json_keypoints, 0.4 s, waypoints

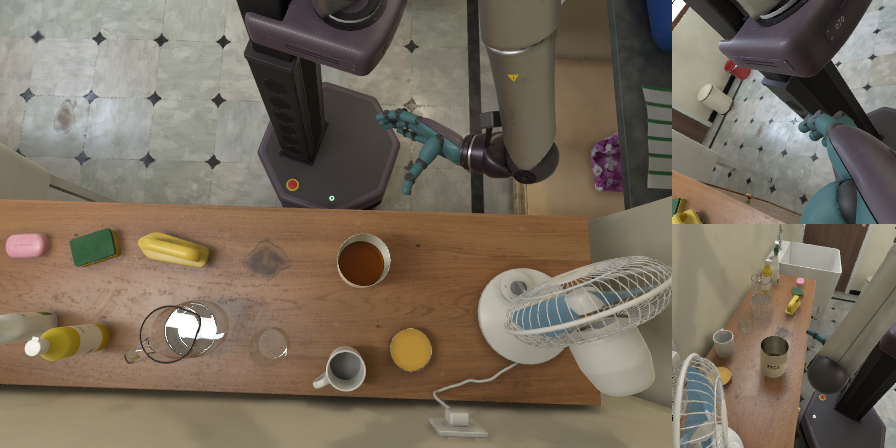R 219 -254 253, -72 -60 -35, -50 80 -34, 96, tips 15 -36 106, 21 130 107, 4 131 108, -13 131 104, -30 123 86. Camera 222 -519 976, -6 16 -99, 94 33 -1
{"arm": {"points": [305.6, -181.9, 295.2, 248.5, -300.2, 272.8, 190.3, -207.9, 233.5], "thumb": [15.0, -36.5, 106.4], "index": [21.1, 129.8, 107.2], "middle": [3.8, 130.7, 107.8], "ring": [-12.8, 131.0, 104.2], "little": [-30.3, 123.3, 85.6]}}

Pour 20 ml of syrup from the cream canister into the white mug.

{"arm": {"points": [275.3, -170.2, 261.8, 259.3, -301.0, 241.6, 169.0, -234.0, 213.0], "thumb": [15.0, -36.5, 106.3], "index": [21.0, 129.5, 107.2], "middle": [3.8, 130.7, 107.7], "ring": [-12.6, 131.0, 104.8], "little": [-30.8, 124.5, 83.8]}}
